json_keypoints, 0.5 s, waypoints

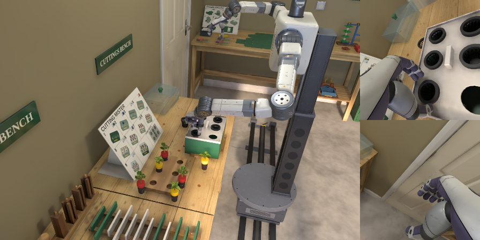R 500 -383 1181, 0 0 -100, 100 0 0, 65, tips 15 7 125, 21 87 125, 4 87 125, -12 88 122, -27 88 109. L 448 429 934, 3 0 -100, -57 82 -2, 56, tips 15 -11 124, 24 -82 125, 7 -82 126, -10 -40 63, -21 -39 57. Base. Camera 230 1631 1771, 21 -81 -54, -97 -26 2
{"right": {"points": [500.1, -383.2, 1300.9, 457.5, -383.2, 1180.9, 542.6, -383.2, 1180.9], "thumb": [14.5, 7.0, 124.8], "index": [21.0, 86.9, 125.2], "middle": [4.1, 87.4, 125.4], "ring": [-12.4, 87.9, 121.7], "little": [-27.3, 88.3, 109.5]}, "left": {"points": [445.5, 429.3, 1054.5, 426.7, 459.9, 933.8, 470.2, 397.8, 935.2], "thumb": [14.9, -11.5, 124.4], "index": [23.6, -82.2, 125.4], "middle": [6.7, -82.4, 125.5], "ring": [-9.9, -39.9, 62.5], "little": [-21.4, -39.4, 57.4]}, "base": [0.0, 0.0, 0.000]}

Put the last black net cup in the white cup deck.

{"right": {"points": [499.7, -383.4, 1301.0, 457.2, -383.4, 1181.0, 542.3, -383.4, 1181.0], "thumb": [14.6, 6.7, 124.8], "middle": [4.0, 87.5, 125.4], "ring": [-12.5, 87.7, 121.7], "little": [-27.7, 90.0, 109.4]}, "left": {"points": [492.8, 340.5, 1071.2, 470.4, 370.0, 950.7, 519.4, 310.3, 951.7], "thumb": [14.9, -11.4, 124.4], "index": [23.6, -83.2, 125.4], "middle": [6.6, -82.8, 125.5], "ring": [-9.9, -39.9, 66.0], "little": [-20.8, -39.1, 59.1]}}
